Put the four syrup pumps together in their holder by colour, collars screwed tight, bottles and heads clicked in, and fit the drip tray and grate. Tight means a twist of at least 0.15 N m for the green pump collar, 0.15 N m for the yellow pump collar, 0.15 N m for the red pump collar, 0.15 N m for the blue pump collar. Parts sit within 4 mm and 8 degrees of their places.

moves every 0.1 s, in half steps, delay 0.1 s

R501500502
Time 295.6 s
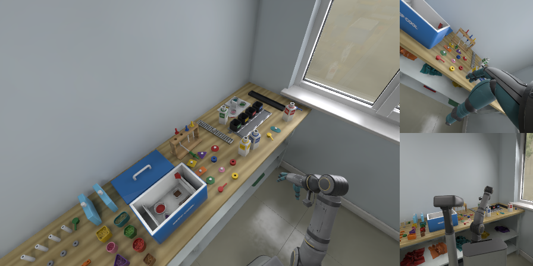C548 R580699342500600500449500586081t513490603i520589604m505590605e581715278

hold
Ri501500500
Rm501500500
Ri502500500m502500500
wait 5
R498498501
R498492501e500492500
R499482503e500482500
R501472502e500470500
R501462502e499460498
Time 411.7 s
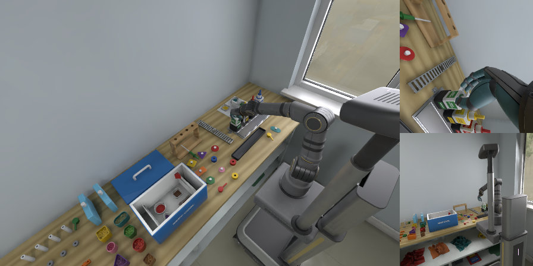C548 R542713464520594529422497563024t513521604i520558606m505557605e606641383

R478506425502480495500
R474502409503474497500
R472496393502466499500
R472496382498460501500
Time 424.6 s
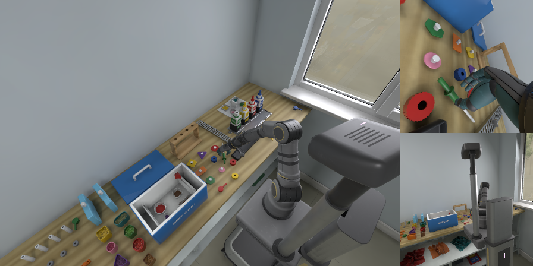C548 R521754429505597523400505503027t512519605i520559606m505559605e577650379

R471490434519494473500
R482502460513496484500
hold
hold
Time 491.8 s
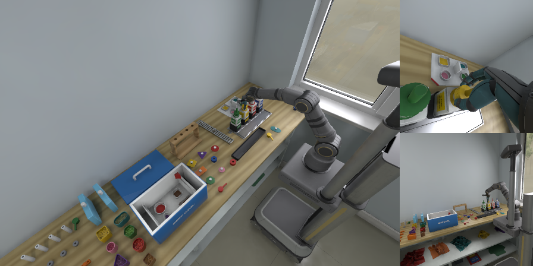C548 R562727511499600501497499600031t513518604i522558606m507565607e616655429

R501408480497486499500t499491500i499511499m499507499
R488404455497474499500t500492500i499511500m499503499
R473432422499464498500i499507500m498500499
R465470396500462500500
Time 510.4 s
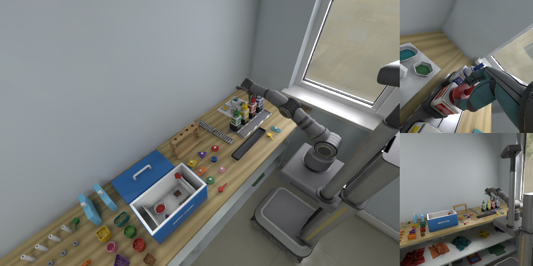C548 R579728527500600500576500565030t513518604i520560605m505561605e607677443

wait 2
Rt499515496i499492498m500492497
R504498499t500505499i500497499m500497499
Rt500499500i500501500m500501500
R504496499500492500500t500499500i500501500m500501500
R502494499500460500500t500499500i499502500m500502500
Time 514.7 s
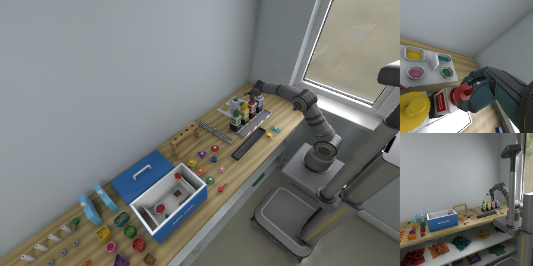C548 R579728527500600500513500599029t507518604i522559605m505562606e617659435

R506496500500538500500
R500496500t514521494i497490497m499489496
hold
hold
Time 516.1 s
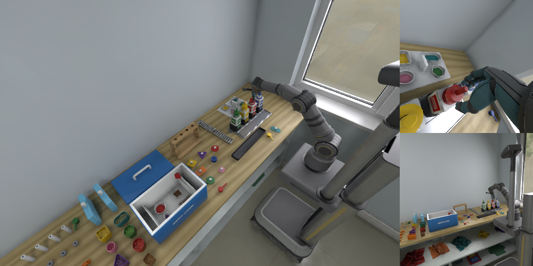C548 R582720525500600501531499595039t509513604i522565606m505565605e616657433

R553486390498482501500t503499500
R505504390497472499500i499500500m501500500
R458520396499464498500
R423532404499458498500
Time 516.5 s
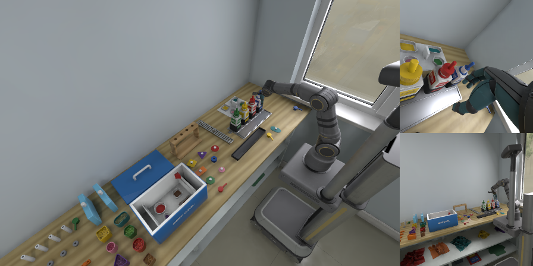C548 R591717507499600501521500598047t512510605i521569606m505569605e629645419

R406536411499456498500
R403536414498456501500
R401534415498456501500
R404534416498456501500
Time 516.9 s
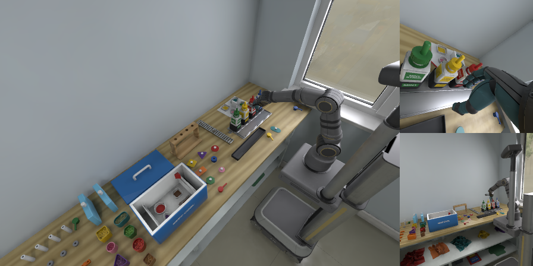C548 R576723491500600501495499600047t513510604i520569606m506569605e630644414

R402536417500456500500
R402536417500456500500
R402536417498456501500
R404534416498456501500
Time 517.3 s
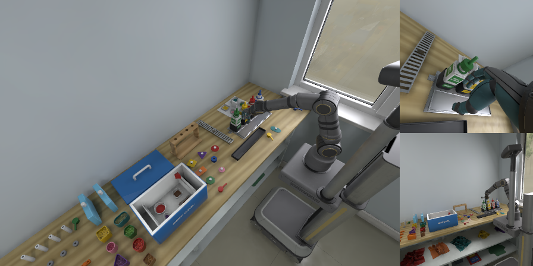C548 R558729476500600501469499595047t513510604i520569606m506569605e626645412

R404534416498456501500
R401534415500458500500
R402536417501458502500
R402536417501456502500
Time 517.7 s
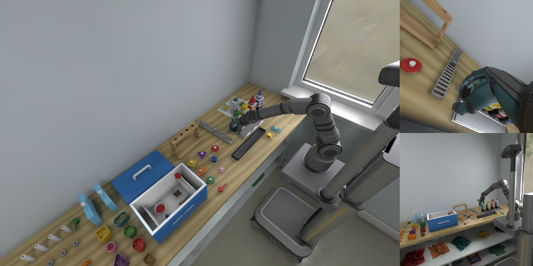C548 R541735461501600500445500583047t513510604i520569606m506569605e619648412

R404534418499456503500e452536510
R404534416498456501500
R404534418498458501500
R404534418498458501500
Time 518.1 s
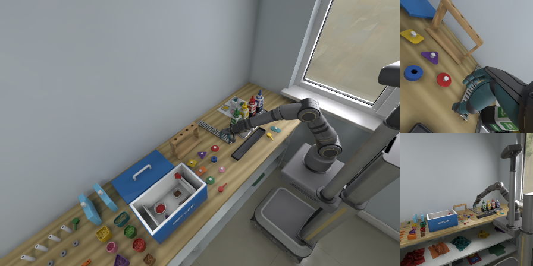C548 R523742446500600500425500566047t513510604i520569606m506569605e610654413

R409534422499458503500
R424534434499464503500
R442530452501474502500
R467520472500484500500
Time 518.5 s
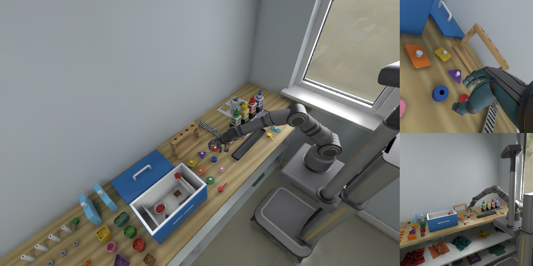C548 R507748432500600500411500545047t513510604i520569606m506569605e600664415

hold
hold
R501498502
hold
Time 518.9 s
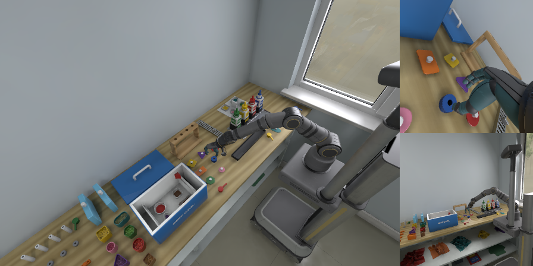C548 R503751428501600500408500539047t513510604i520569606m506569605e597668415

R503502501
R510518498
R520536496
R520546496501502502500
R514544498
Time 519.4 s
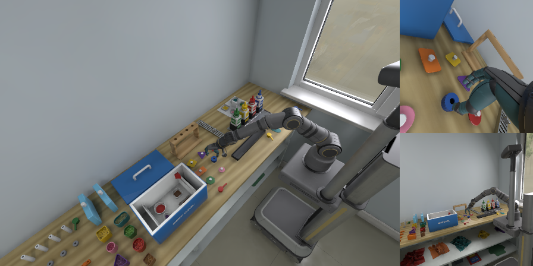C548 R504753427500600500408500539047t513510604i520569606m506569605e597668414

R506542500
R503536501
R503524501
hold
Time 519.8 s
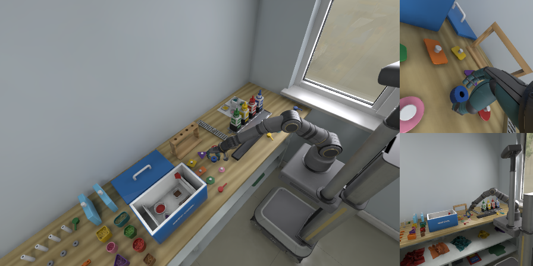C548 R505761427500600500408499540047t513510604i520569606m506569605e595670412

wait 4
R501498504
hold
hold
hold
Rt500505500i500495500m500495500
hold
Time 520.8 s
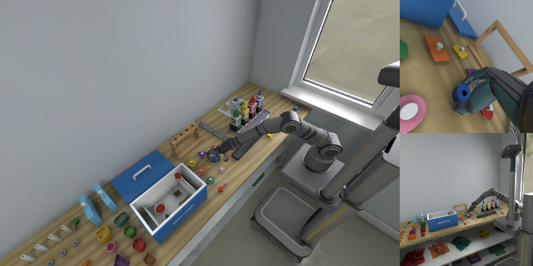C548 R505763427500600500408499540047t513510604i520569606m506569605e595671411

Rt500505500i500495500m500495500
Rt500504500i500494500m500495500
Rt500504500i500494500m500495500
Rt500504500i500494500m500495500
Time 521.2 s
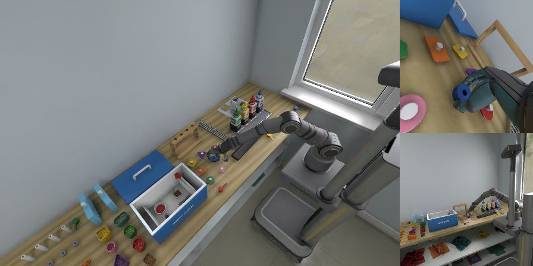C548 R505763427500600500408499540036t513515604i520563606m506563605e595671411

Rt500501500i500498500m500499500
Rt501506499i500497499m500498499
Rt501512498i499495498m499496498
Rt501515497i499493498m499494498
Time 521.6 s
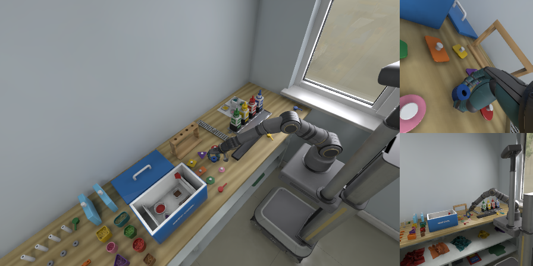C548 R505763427500600500408499540033t513515605i520560606m506561605e595671411

R507484506
R512458513t501514497i499492498m500493498
R530438531498502501500
R554432554498504501500
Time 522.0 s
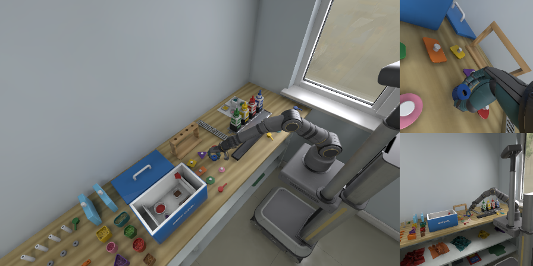C548 R507759428499600500408499540031t513516604i520560605m505560605e596669412

R576440577500506500500
R586448586499506498500
R590454591499506498500
R590456591499506498500
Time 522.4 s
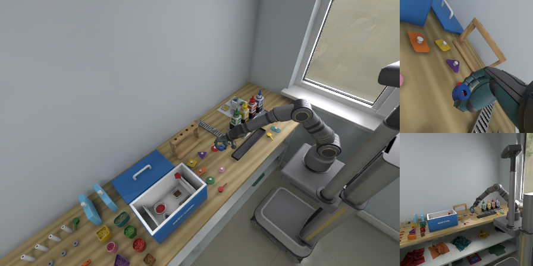C548 R519748441499600500410499543031t513516604i520560605m505560605e606658417

R591458593500506500500
R591460593500506500500
R591462593500506500500
R591462593499506498500
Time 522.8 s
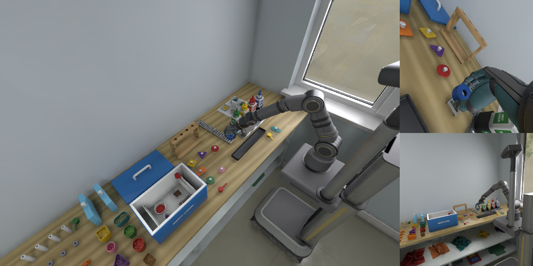C548 R535741457499600500411499546031t513516604i520560605m505560605e620651424

R591462593499506498500
R589462593500506500500
R590460595500506500500
R592460595500506500500e572496525
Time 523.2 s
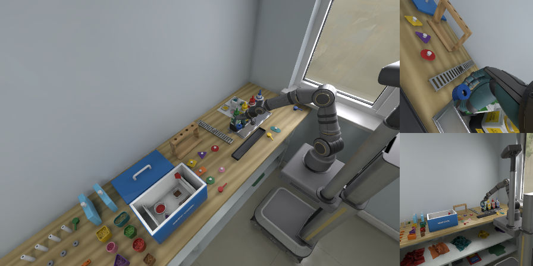C548 R551734473499600500413499549031t513516604i520560605m505560605e633648429

R592460595499506498500
R594462594500506500500
R592462595500506500500
R592462595500506500500
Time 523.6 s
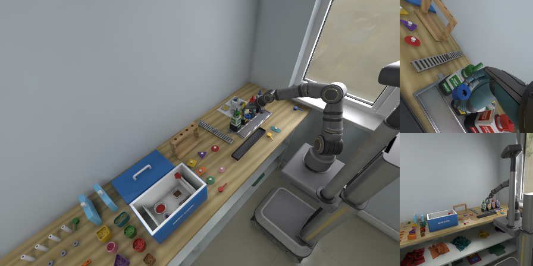C548 R567727489499600500415499552031t513516604i520560605m505560605e645647433

R592462595500506500500
R591462593500506500500
R589462593500506500500
R586462597500506500500
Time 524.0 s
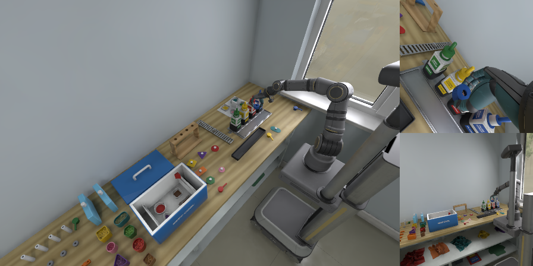C548 R583721506499600500416499555031t513516604i520560605m505560605e654649436

R581462601500506500500
R573464606499508498500
R555464611501508497500
R528468618502508499500
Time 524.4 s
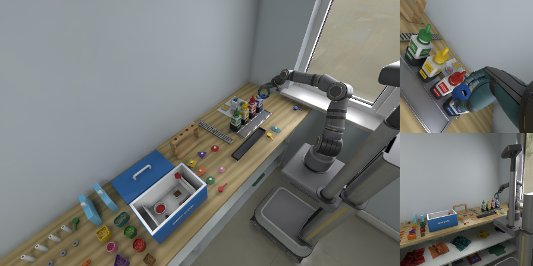C548 R598714524499600500419500558031t513516604i520560605m505560605e659654442

R502480607502506499500
R479494586500506500500
R470504555
hold
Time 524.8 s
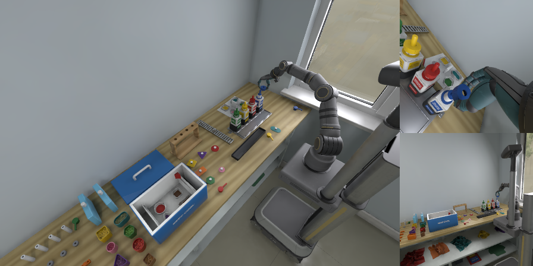C548 R598711541500600499421500561031t513516604i520560605m505560605e653666455

hold
hold
hold
hold
hold
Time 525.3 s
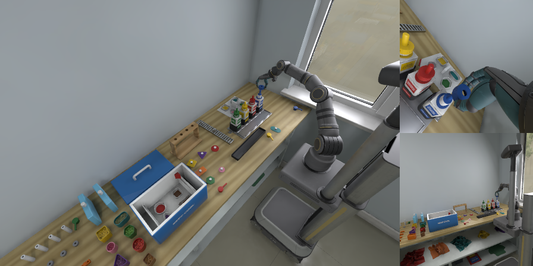C548 R596711543500600500421500561031t513516604i520560605m505560605e650669458

R497500499
hold
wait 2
R497506499
R497514497
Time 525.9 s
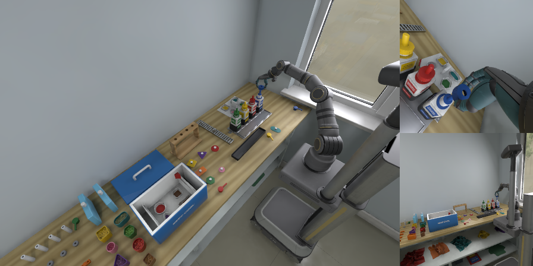C548 R596711543500600500421500561031t513516604i520560605m505560605e650669458

R499518498
R500520500
R500528500
R500536500
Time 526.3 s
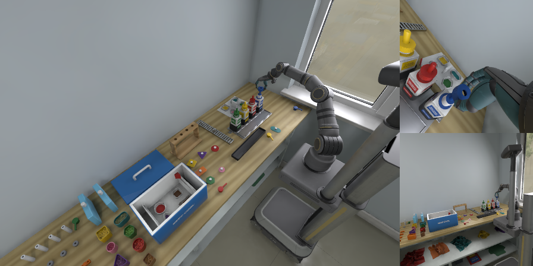C548 R595715543500600500421500561031t513516604i520560605m505560605e650669457

R500540500
R501540502
R501536502e507512508
R501532502500508500500e506506504
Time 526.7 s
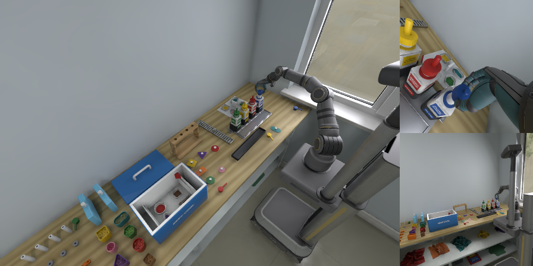C548 R596722543500600500421500561031t513516604i520560605m505560605e651670458

R498522501499544498500t500514497i499493499m500494499e488472481
R500512500499580498500
R500502500500572500500
R500502500501542502500
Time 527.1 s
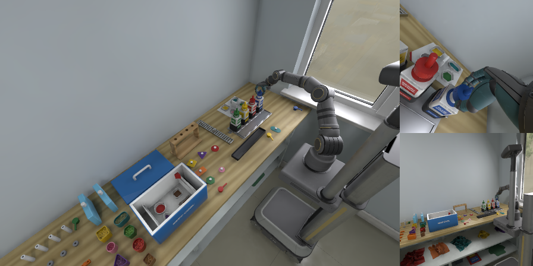C548 R596725543500600500442501581031t511516604i520560605m505560605e649667456

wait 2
R500502500
Rt502511498i499494499m500495498
Rt501504500i500498500m500498500
R500504500t500499500i500501500m500501500
Rt500499500i500501500m500501500
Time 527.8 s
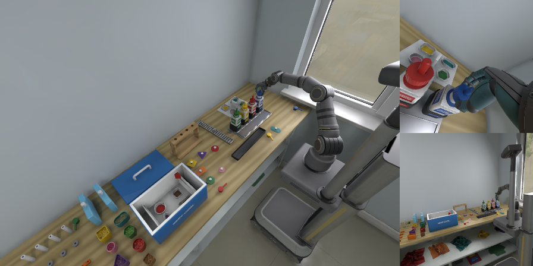C548 R596725543499600500451500587032t511516604i520560605m505560605e646663453

R496502501t500498500i500502500m500502500
R476498505t500498500i500503500m500503500
R455496512t500496500i500504500m500504500
R448496527t501497500
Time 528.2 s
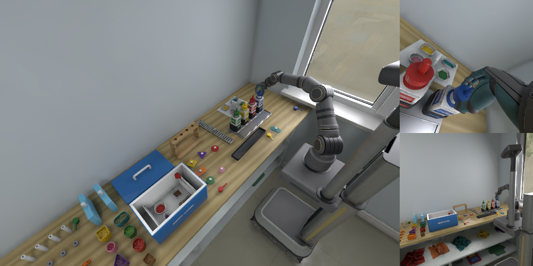C548 R595725543500600500451500587038t510512604i520562606m505563606e645664453

R457498543
R485500553t500505500
R513500555t497507499
R544500540t495507499
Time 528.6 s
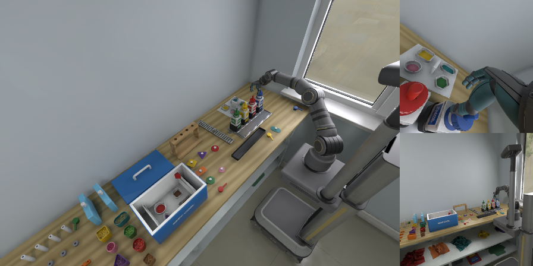C548 R587725549499600499451500587047t515506604i520565606m505566606e639672458

R560502521t491504499
R561502491t489498500
R547504462t490491501
R515502447t494489501
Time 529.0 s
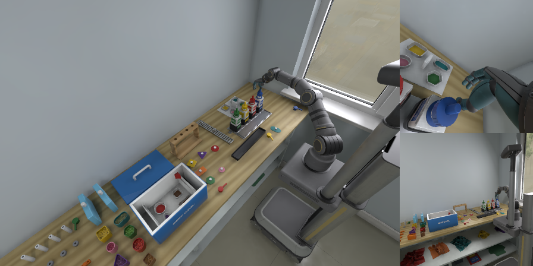C548 R595725554500600500452500588033t511520603i520565606m505566606e641674460

R488500444t498490500
R462500464t501493500
R448500484t504496500
R448502515t505499501
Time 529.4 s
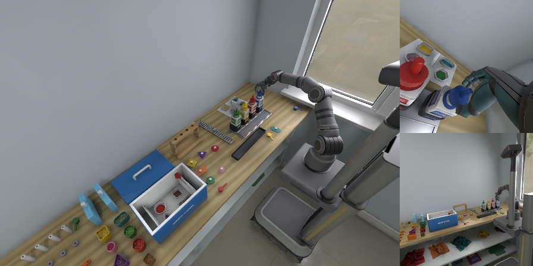C548 R595726545499600500451500587045t504508603i520565606m505566606e645665454

R459502538t506503501
R487502555t504506500
R514502557t500509500
R543502543502500499500t496510500
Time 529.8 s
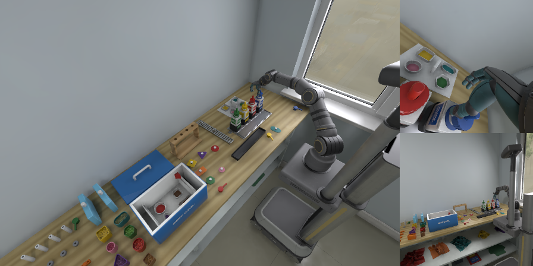C548 R587726548499600499451500587050t515503604i520565606m505566606e638672458

R560502521t491507500
R563504490t489501500
R550506465t488492500
R520504447t493488500
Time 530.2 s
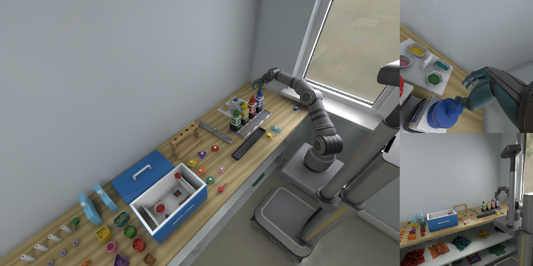C548 R594726553500600500452500588030t513523603i520565606m505566606e641674460

R488502444t497488500
R463502461t500490500
R446502483t503493501
R448500515t505497501
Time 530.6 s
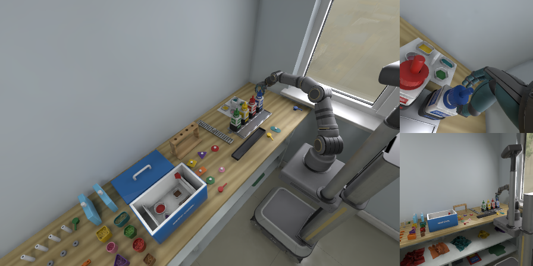C548 R595726545500600500451500587044t503509603i520565606m505566606e644665454

R457500539t507501501
R484502558t505505501
R515502563t501508500
R549502553t497509500
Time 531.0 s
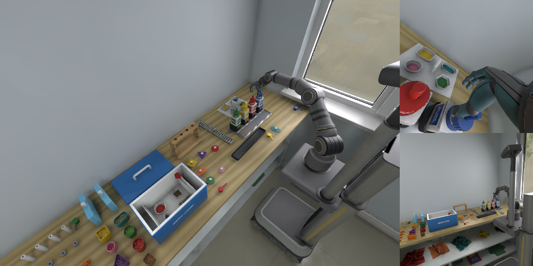C548 R586726549500600500451500587051t514502604i520565606m505566606e638672458

R574502535t492508499
R571502495t490501499
R549502455t492497499e558430468
R511498435t498498500i500501500m500501500
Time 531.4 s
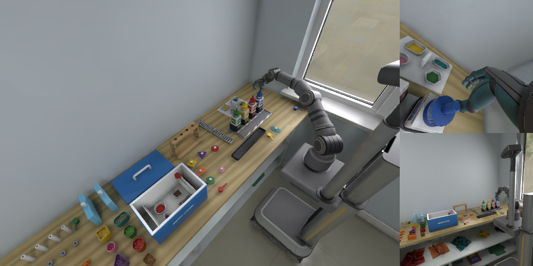C548 R596727555500600500452500588039t511515604i520565606m505566606e641676461

R481502437t502499501
R455504458t504499501
R442502480t506500501
R443502508t507502501
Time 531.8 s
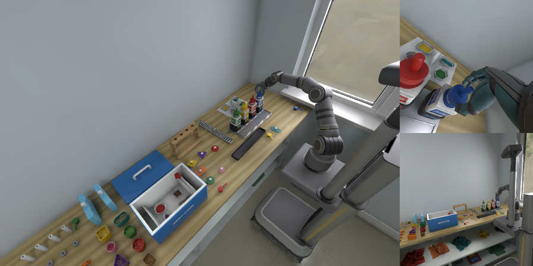C548 R595727545500600501451499587044t507510604i520566606m505567606e645665454

R453502523t505505501
R477502503t503506500
R505500474t500504500
R537498470t499501500
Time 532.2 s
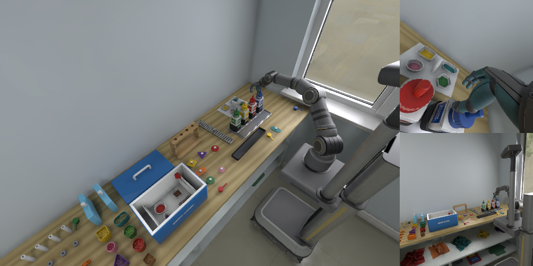C548 R587727546500600500451500587042t514512605i520566606m505567606e640669456

R562500488t498499500
R553500503
R530500505
hold
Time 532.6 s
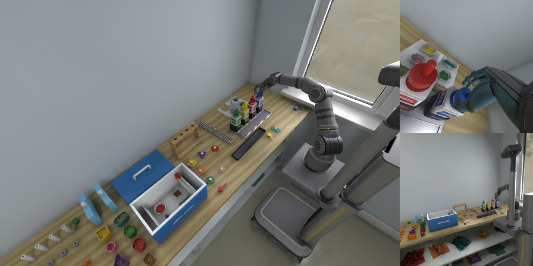C548 R595727543500600500452500587041t513513605i520566606m505567606e645663453

hold
R500500500
Rt500503500i500497500m500497500
Rt500505500i500495500m500495500
R500502500i500495500m500495500
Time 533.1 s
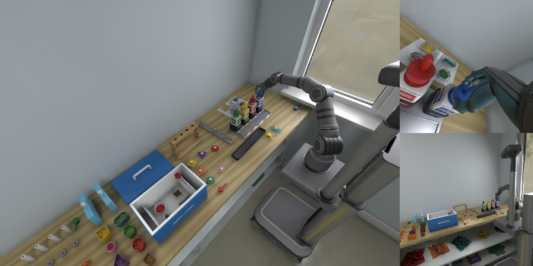C548 R596727543500600500451500587040t513513605i520565606m505565606e646663453

Rt500505500i500494500m500494500
R500502500500506500500t500499500i500494500m500494500
R500502500497540499500t500504499i500498499m500498499
R500504500497578499500t501512498i499495499m500495498
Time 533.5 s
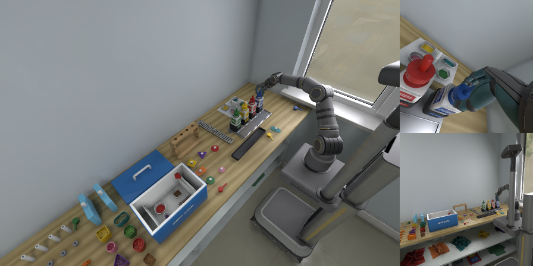C548 R596727543500600500454500589033t513515605i520560606m505561606e645663453

R499502498500604500500t501520495i499492498m500492497
R500498500502616499500t502521495i499490498m499490497
R503498501502618499500t502521495i499489498m499489497e412538496
R503498501501612497500t502520495
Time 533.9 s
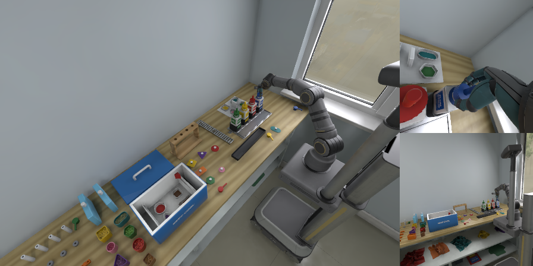C548 R596728543499600499512501599030t513518604i521560605m505561605e631662449

R502498499503580497500
hold
hold
R502498499500502500500
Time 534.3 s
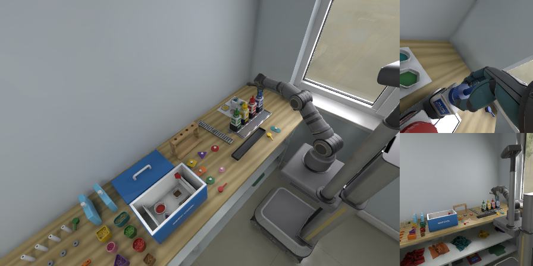C548 R596727543500600500553500585030t513517604i521560606m505561605e621671450

hold
R502498499500502500500
R502498499500520500500
R502498499500538500500
R502498499500536500500
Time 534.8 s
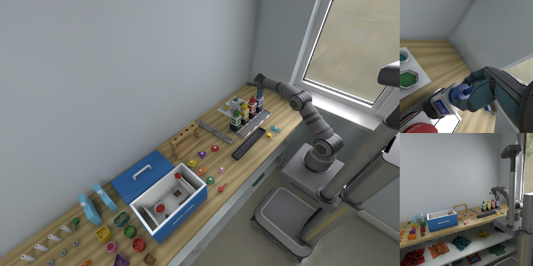C548 R596727543500600500556500583030t513517604i521560606m505561605e620672451

hold
hold
Rt505521494i498490497m500489496
hold
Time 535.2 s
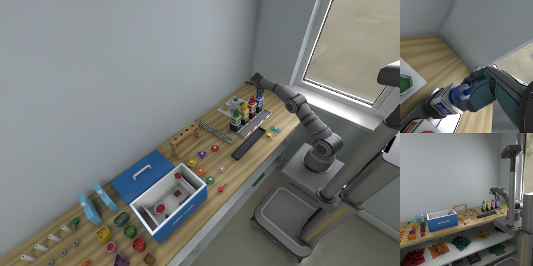C548 R596727543500600500569500573030t511517604i521559606m505561606e618678453

hold
Re510496504
Re517496510
R502498499e522498513
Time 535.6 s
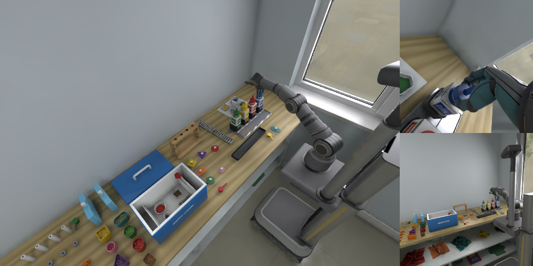C548 R596728543500600500569500573030t512518604i521559605m506561605e618678453

Re522500513
Re523504514
Re523506514
R502498499500508500500t505521494
